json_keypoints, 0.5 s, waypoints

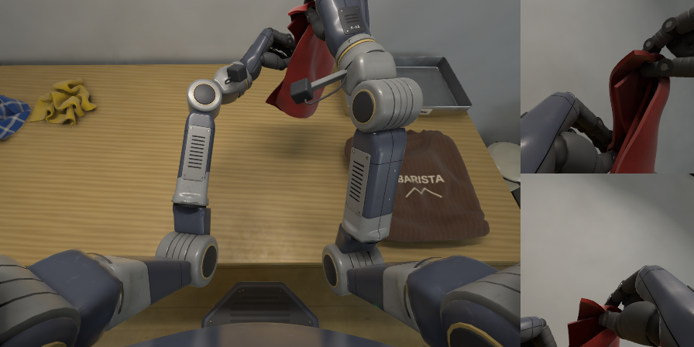R 572 -88 1226, 83 23 -51, 49 13 86, 0, tips 14 53 123, 15 67 125, 6 46 64, -10 43 56, -22 42 51. L 602 -87 1128, 21 -93 -30, -84 -1 -54, 0, tips 16 -36 125, 21 -51 126, 7 -49 126, -12 -47 122, -28 -49 109. Base. Head 0 60. Camera 100 0 1483, 50 0 -87, 0 -100 0
{"right": {"points": [471.8, -115.9, 1286.3, 566.6, -89.4, 1217.1, 576.4, -86.8, 1234.4], "thumb": [14.3, 52.7, 122.6], "index": [15.4, 66.7, 124.8], "middle": [6.2, 46.0, 63.7], "ring": [-10.0, 43.2, 56.0], "little": [-21.9, 41.6, 51.0]}, "left": {"points": [577.5, 24.9, 1163.8, 594.1, -86.9, 1122.5, 610.8, -86.7, 1133.4], "thumb": [15.6, -36.0, 125.0], "index": [21.5, -51.2, 125.9], "middle": [6.7, -49.2, 126.3], "ring": [-12.1, -46.7, 121.8], "little": [-27.7, -48.9, 109.3]}, "base": [0.0, 0.0, 0.000], "head": [0.000, 1.050]}

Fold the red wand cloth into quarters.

{"right": {"points": [471.7, -115.9, 1286.5, 566.6, -89.4, 1217.3, 576.4, -86.8, 1234.6], "thumb": [20.5, 84.5, 103.3], "index": [21.8, 30.7, 107.7], "middle": [6.3, 45.4, 62.7], "ring": [-10.3, 42.8, 55.5], "little": [-21.5, 41.5, 51.0]}, "left": {"points": [577.4, 24.9, 1163.8, 594.0, -87.0, 1122.4, 610.8, -86.7, 1133.3], "thumb": [20.7, -76.9, 103.1], "index": [18.3, -27.1, 114.0], "middle": [4.7, -36.5, 119.1], "ring": [-12.1, -46.6, 121.8], "little": [-28.0, -48.9, 109.3]}, "base": [0.0, -0.2, 0.000], "head": [-0.001, 1.051]}
